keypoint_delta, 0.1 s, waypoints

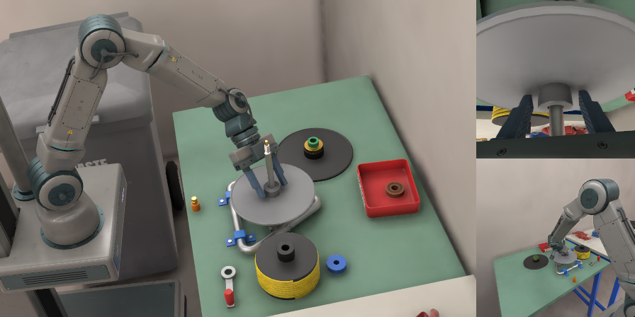R -72 1289 1281, 37 74 -56, 83 0 55, 56. Camera 1379, -8 68 73, 99 12 0

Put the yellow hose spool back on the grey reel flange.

R496480506501501499500501499
